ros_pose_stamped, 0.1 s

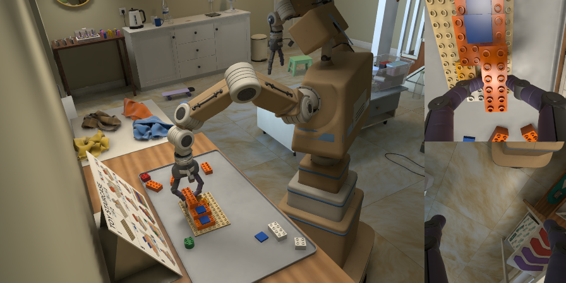R 349 -213 272, 0 0 -100, 0 100 0, 126, tips 0 -74 146, 0 74 147. L 282 624 73, 0 0 -100, 55 84 0, 25, tips 0 20 145, 0 -21 145. Base. Camera -360 1306 814, 53 -69 -50, -82 -57 -8
right_pose: {position: {x: 0.3487, y: -0.2130, z: 0.2716}, orientation: {x: 0.000, y: -1.000, z: 0.000, w: 0.001}}
right_gripper: {position: 0.1261}
right_thumb: {thumb_x: 0.0000, thumb_y: -0.0744, thumb_z: 0.1461}
right_index: {index_x: 0.0000, index_y: 0.0737, index_z: 0.1467}
left_pose: {position: {x: 0.2817, y: 0.6241, z: 0.0726}, orientation: {x: 0.285, y: 0.959, z: 0.000, w: 0.002}}
left_gripper: {position: 0.0245}
left_thumb: {thumb_x: 0.0000, thumb_y: 0.0204, thumb_z: 0.1448}
left_index: {index_x: 0.0000, index_y: -0.0207, index_z: 0.1449}
base: {forward: 0.0000, left: 0.0000, turn_left: 0.000}

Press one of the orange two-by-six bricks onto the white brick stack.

right_pose: {position: {x: 0.3485, y: -0.2132, z: 0.2719}, orientation: {x: 0.000, y: -1.000, z: -0.001, w: 0.000}}
right_index: {index_x: 0.0000, index_y: 0.0736, index_z: 0.1468}
left_pose: {position: {x: 0.2814, y: 0.6241, z: 0.0713}, orientation: {x: 0.285, y: 0.959, z: -0.001, w: 0.002}}
left_gripper: {position: 0.0094}
left_thumb: {thumb_x: 0.0000, thumb_y: -0.0065, thumb_z: 0.1326}
left_index: {index_x: 0.0000, index_y: 0.0168, index_z: 0.1254}
base: {forward: 0.0002, left: -0.0001, turn_left: 0.000}
